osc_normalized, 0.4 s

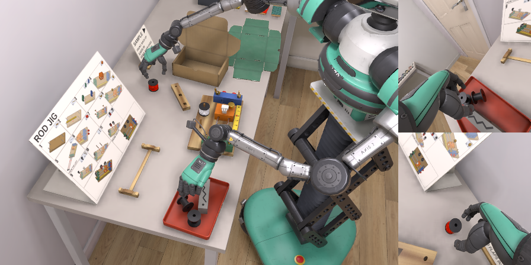R 500 -597 77, -2 0 -100, 99 -12 -2, 56, tips 15 11 125, 24 83 125, 7 82 125, -10 40 66, -22 39 60. L 554 22 107, 5 -1 -100, -88 -48 -4, 28, tips 15 -17 125, 15 -77 125, 7 -44 74, -10 -41 66, -22 -39 60. Base. Camera 773 686 1157, -23 -62 -75, -94 34 1

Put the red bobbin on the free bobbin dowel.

[0.000, 0.000, 0.000, 0.000, 0.000, 0.000, -0.18, 0.000, 0.000, 0.000, 0.000, 0.000, 0.000, 0.000, 0.000, 0.000, 0.000, 0.000, 0.000, 0.000, 0.000, 0.000, 0.000, 0.000, 0.000, 0.000, 0.000, 0.000, 0.40, 0.000, 0.000, 0.000, 0.000, 0.000, 0.000, 0.000, 0.000, 0.000, 0.000, 0.000, 0.000, 0.000, 0.000, 0.000, -0.006, -0.056, 0.031]
